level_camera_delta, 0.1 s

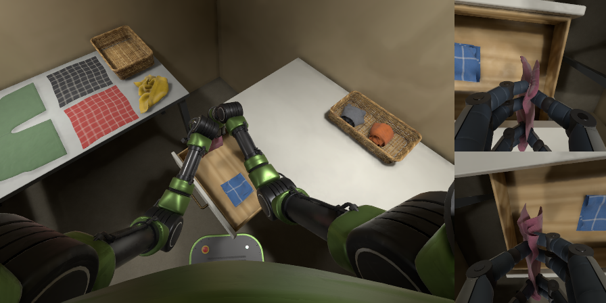R -56 799 524, -10 99 1, 62 7 -78, 0, tips 0 -6 142, 12 9 145, -12 7 145. L -116 798 477, 2 99 10, -62 -7 78, 0, tips 0 8 142, 12 -10 145, -12 -9 145. Base. Head -3 62. Camera 1691, 0 88 47, 100 0 0

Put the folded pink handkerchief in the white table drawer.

R500511500500500500501t500509496i500491496m500493497 L500511499t500492497i500508498m500508497 B500500500
